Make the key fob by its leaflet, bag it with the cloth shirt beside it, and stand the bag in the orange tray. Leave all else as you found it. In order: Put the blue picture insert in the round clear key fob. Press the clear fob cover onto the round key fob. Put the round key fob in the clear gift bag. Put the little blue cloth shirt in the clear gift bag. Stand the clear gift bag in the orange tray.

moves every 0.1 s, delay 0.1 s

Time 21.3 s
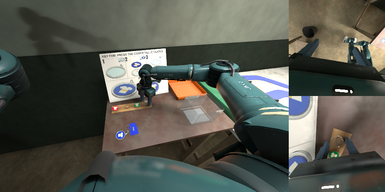C543 R500618360500600500569500427052e570551333 L364549270500600500594500534110e428527293 E480543

R500500500500500500486
hold
hold
hold
hold
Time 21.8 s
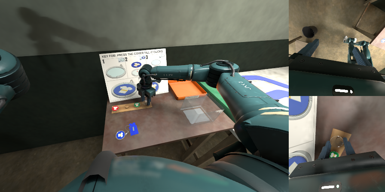C543 R501618360500600500569500427040e570551333 L364548270500600500594500534110e428527293 E480543

hold
R498491499e502491500
R495483495e502489500
R487484480e498491501
R479490465
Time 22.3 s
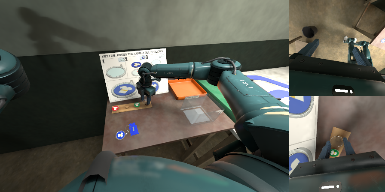C543 R500614359500600500569500427040e570548333 L364549270500600500594500534110e428527293 E480543

R474496457
R473498456
R472501454
R472502453
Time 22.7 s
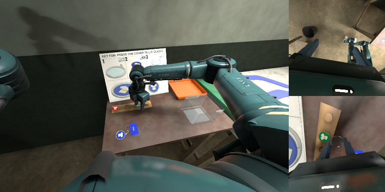C543 R490611342500600500569500427040e564547334 L364548270500600500594500534110e428527293 E480543

R472502453
R473501455
R473501456
R474501458
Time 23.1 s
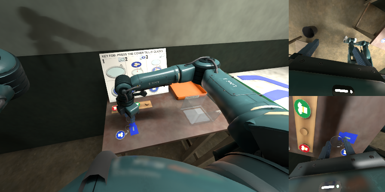C543 R478612323500600500569500427040e552548335 L364548270500600500594500534110e428527293 E480543

R480501467
R487500478
R494500489
R498500496
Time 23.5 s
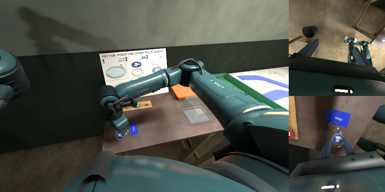C543 R470612308500600500569500427040e540550334 L364548270500600500594500534110e428527293 E480543

hold
hold
R500507501
R500513501
